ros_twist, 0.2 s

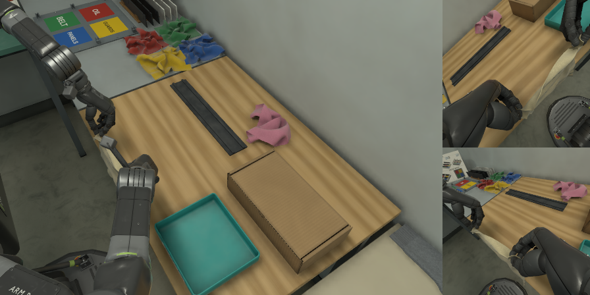R 351 -71 131, -43 56 -71, 89 40 -22, 0, tips 14 45 122, 22 56 126, 4 56 125, -13 51 122, -28 53 110. L 347 135 112, -38 -5 -92, -90 26 35, 0, tips 15 -44 123, 20 -56 126, 4 -56 125, -13 -50 122, -27 -52 109. Base. Camera 278 -645 841, 35 55 -76, 84 -54 0

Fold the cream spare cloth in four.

right_twist: {linear: {x: 0.131, y: -0.003, z: -0.053}, angular: {x: 0.05, y: -0.25, z: -0.20}}
right_gripper: {position: 0.000}
right_thumb: {thumb_x: 0.000, thumb_y: 0.000, thumb_z: 0.000}
right_index: {index_x: 0.000, index_y: 0.000, index_z: 0.000}
right_middle: {middle_x: 0.000, middle_y: 0.000, middle_z: 0.000}
right_ring: {ring_x: 0.000, ring_y: 0.000, ring_z: 0.000}
right_little: {little_x: 0.000, little_y: 0.000, little_z: 0.000}
left_twist: {linear: {x: 0.107, y: 0.005, z: -0.039}, angular: {x: -0.04, y: -0.35, z: 0.03}}
left_gripper: {position: 0.000}
left_thumb: {thumb_x: 0.000, thumb_y: 0.000, thumb_z: 0.000}
left_index: {index_x: 0.000, index_y: 0.000, index_z: 0.000}
left_middle: {middle_x: 0.000, middle_y: 0.000, middle_z: 0.000}
left_ring: {ring_x: 0.000, ring_y: 0.000, ring_z: 0.000}
left_little: {little_x: 0.000, little_y: 0.000, little_z: 0.000}
cmd_vel: {linear: {x: 0.000, y: 0.000}, angular: {z: 0.00}}
